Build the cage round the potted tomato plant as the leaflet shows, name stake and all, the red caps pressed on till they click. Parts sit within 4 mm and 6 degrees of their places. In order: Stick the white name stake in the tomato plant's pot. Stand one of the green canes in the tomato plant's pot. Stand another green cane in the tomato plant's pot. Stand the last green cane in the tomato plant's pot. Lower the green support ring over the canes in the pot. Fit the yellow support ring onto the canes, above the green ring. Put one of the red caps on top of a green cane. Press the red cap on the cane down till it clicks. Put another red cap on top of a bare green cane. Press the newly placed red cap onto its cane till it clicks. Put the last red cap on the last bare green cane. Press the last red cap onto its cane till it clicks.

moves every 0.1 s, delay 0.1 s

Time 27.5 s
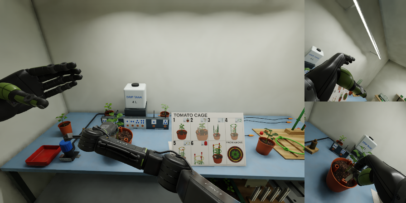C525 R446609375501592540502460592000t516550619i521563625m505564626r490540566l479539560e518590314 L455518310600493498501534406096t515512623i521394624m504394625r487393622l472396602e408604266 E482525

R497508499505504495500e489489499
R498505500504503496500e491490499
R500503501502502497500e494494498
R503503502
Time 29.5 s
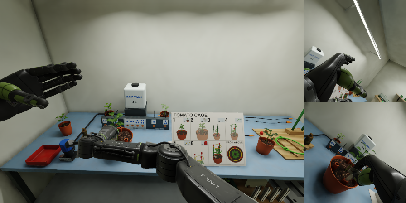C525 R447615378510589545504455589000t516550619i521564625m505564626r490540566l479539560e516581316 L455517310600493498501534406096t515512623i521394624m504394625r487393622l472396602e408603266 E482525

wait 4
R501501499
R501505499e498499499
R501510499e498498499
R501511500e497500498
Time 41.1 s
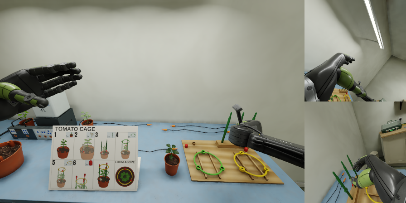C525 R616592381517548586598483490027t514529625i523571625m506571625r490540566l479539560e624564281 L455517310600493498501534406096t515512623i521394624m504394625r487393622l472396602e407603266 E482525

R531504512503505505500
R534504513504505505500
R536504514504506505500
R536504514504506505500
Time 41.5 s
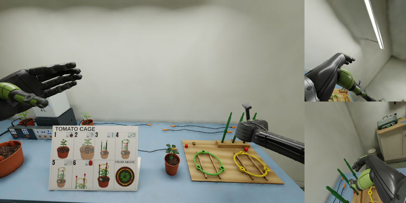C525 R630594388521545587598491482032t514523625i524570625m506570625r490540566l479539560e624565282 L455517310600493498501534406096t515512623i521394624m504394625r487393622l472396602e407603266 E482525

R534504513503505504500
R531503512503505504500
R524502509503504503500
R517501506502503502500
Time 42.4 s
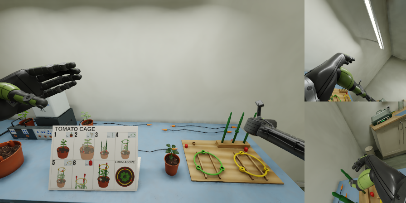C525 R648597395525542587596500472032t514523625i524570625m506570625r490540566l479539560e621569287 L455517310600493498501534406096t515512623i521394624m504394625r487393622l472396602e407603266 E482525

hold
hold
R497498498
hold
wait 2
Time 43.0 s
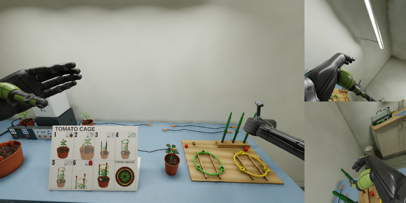C525 R648597395525542587596499472032t514523625i524570625m506570625r490540566l479539560e621569286 L455517310600493498501534406096t515512623i521394624m504394625r487393622l472396602e407603266 E482525

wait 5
R500500503501500501500
R502502508
R503505513
R504506516
R503505515
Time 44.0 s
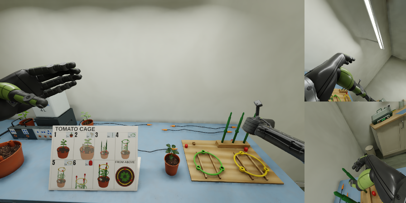C525 R649599399525542587596501472032t514523625i524570625m506570625r490540566l479539560e619571290 L455517310600493498501534406096t515512623i521394624m504394625r487393622l472396602e407603266 E482525

R503503511
R501502506
R500500502
hold
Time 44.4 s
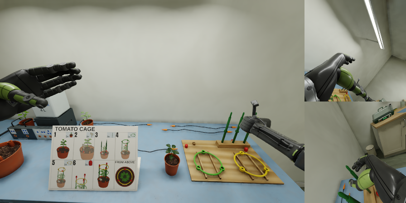C525 R650601404525542587596501472032t514523625i524570625m506570625r490540566l479539560e615574294 L455517310600493498501534406096t515512623i521394624m504394625r487393622l472396602e407603266 E482525

hold
hold
Rt502512500i498494501m497493502
hold
Ri498494501m498492500
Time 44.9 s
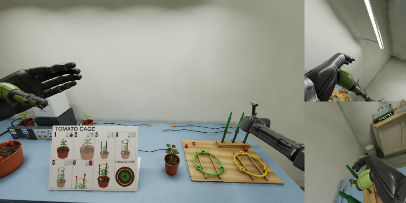C525 R650601405525542587596501472028t515526625i523569626m505569626r490540566l479539560e615574295 L455517310600493498501534406096t515512623i521394624m504394625r487393622l472396602e407603266 E482525

Ri499492499m500493498
hold
hold
Rm501497500
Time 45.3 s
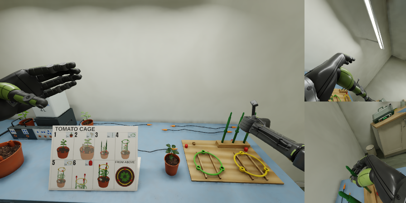C525 R650601405525542587596501472010t516535625i521560626m504560625r490540566l479539560e615574295 L455517310600493498501534406096t515512623i521394624m504394625r487393622l472396602e407603266 E482525

Rt499502499m501496500
Rt499503498m501496499
Rt499504498m500496498
Rt499505498
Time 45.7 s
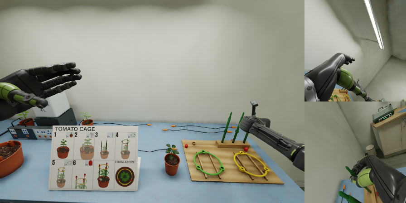C525 R650601405525542587596501472009t516534625i521559625m505558626r490540566l479539560e615574295 L455517310600493498501534406096t515512623i521394624m504394625r487393622l472396602e407603266 E482525

Rt499506498m499496497
hold
R500495499
R500490499
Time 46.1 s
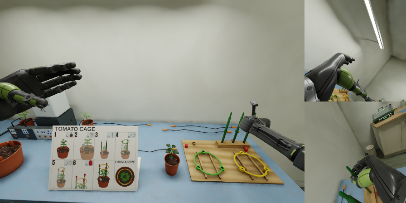C525 R650601405525542587596500472008t515535624i521559625m503558625r490540566l479539560e615574295 L455517310600493498501534406096t515512623i521394624m504394625r487393622l472396602e407603266 E482525

R499483498
R497478496
R493475491500498500500
R487474486500494500500
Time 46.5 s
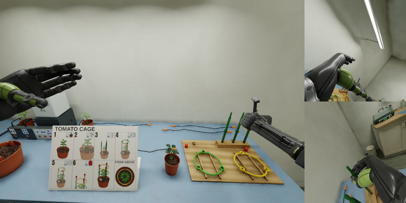C525 R650596404525542587596500472008t515535624i521559625m503558625r490540566l479539560e616573294 L455517310600493498501534406096t515512623i521394624m504394625r487393622l472396602e407603266 E482525

R478476479500491500500
R468480475500488500500
R462484476500487500500
R458488480500487500500
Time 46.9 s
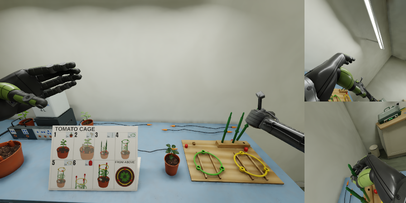C525 R641586397514542590599500484007t515536623i521559625m503558624r490540566l479539560e623565284 L455517310600493498501534406096t515512623i521394624m504394625r487393622l472396602e407603266 E482525

R455492486500487500500
R454495490500488501500
R453496492500489501500
R452496494500489500500
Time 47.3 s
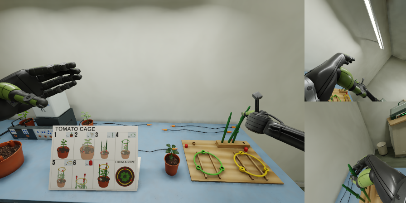C525 R621583391498542591600501502007t515536623i521559625m503558624r490540566l479539560e626560277 L455517310600493498501534406096t515512623i521394624m504394625r487393622l472396602e407603266 E482525

R452497496500489500500
R452498498500490500500
R452498499501490500500
R452499500501490500500
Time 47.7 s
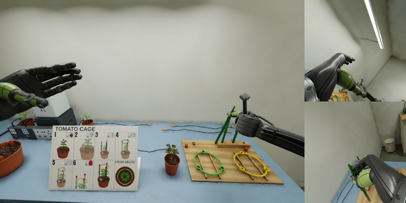C525 R600582389484542589598501518007t515536623i521559625m503558624r490540566l479539560e625562279 L455517310600493498501534406096t515512623i521394624m504394625r487393622l472396602e407603266 E482525

R451499501500491500500e492510519
R449499502500491500500
R447499502500490500500
R448501502500490500500
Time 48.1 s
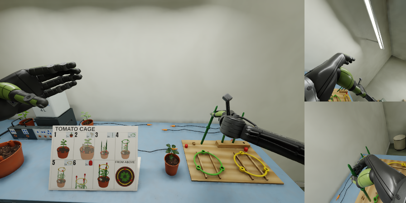C525 R579582390471542586595501531007t515536623i521559625m503558624r490540566l479539560e621566287 L455517310600493498501534406096t515512623i521394624m504394625r487393622l472396602e407603266 E482525

R448500503500491500500
R448499503500491500500
R450499503500492500500
R452499503501492500500
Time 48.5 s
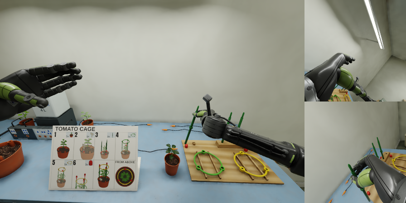C525 R556583391460543581590501544007t515536623i521559625m503558624r490540566l479539560e613573298 L455517310600493498501534406096t515512623i521394624m504394625r487393622l472396602e407603266 E482525

R452498502501492500500e475509523
R453498502500492500500e475506522
R454497502500492500500e473507521
R453497502500492500500e472507520
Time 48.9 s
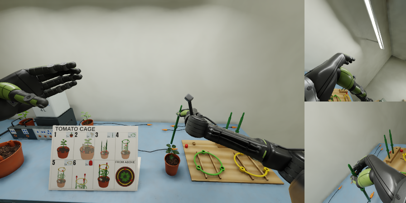C525 R535583392451542576584501554007t515536623i521559625m503558624r490540566l479539560e603577307 L455517310600493498501534406096t515512623i521394624m504394625r487393622l472396602e407603266 E482525

R453497501500492500500e470506519
R453496501500492500500e469505518
R454495500500493501500e468503517
R453495499500493500500e467502516
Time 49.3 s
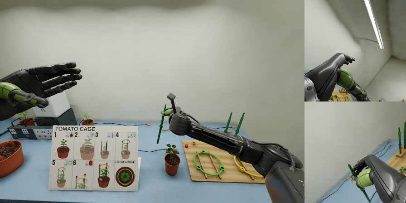C525 R515582393442543570577501564007t515536623i521559625m503558624r490540566l479539560e591580315 L455517310600493498501534406096t515512623i521394624m504394625r487393622l472396602e407603266 E482525

R453494499501492500500e468500514
R454493499501492500500e470499512
R455492498500492500500e468499511
R455491497500492500500e467498510
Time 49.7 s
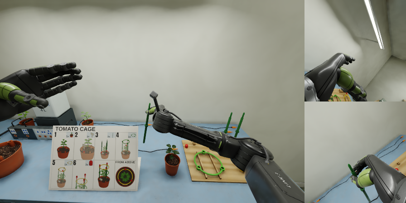C525 R494581393435542563570501572007t515536623i521559625m503558624r490540566l479539560e577580321 L455517310600493498501534406096t515512623i521394624m504394625r487393622l472396602e407603266 E482525

R454490495500492500500e466496509
R453488494500492501500e466493508
R451486493500492501500e464491507
R452485492500492500500e464491505
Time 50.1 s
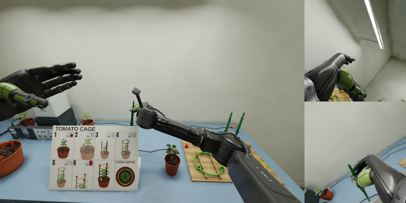C525 R474577392428542554560501580007t515536623i521559625m503558624r490540566l479539560e563578325 L455517310600493498501534406096t515512623i521394624m504394625r487393622l472396602e407603266 E482525

R458486492500492500500e468492503
R467487493501494500500e476493501
R480491494501496500500
R491495496500498500500
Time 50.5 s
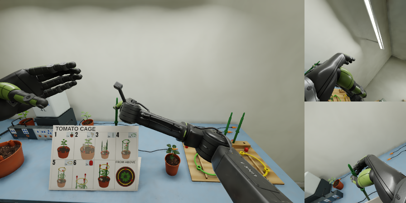C525 R455571389422542546551501586007t515536623i521559625m503558624r490540566l479539560e550575326 L455517310600493498501534406096t515512623i521394624m504394625r487393622l472396602e408603266 E482525

hold
R501498499
hold
hold
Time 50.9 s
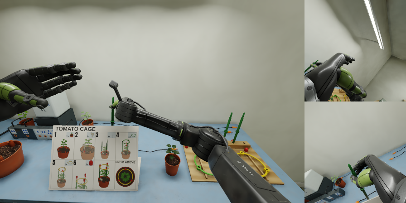C525 R453570388421542545550501587007t515536623i521559625m503558624r490540566l479539560e548574326 L455517310600493498501534406096t515512623i521394624m504394625r487393622l472396602e408603266 E482525

hold
hold
R502499499
hold
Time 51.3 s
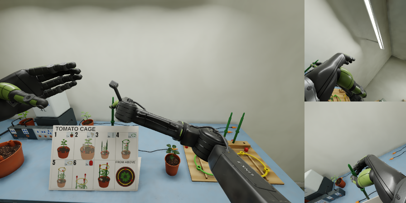C525 R453570388421542545550501587007t515536623i521559625m503558624r490540566l479539560e548574326 L455517310600493498501534406096t515512623i521394624m504394625r487393622l472396602e408603266 E482525

R502499499
hold
hold
hold
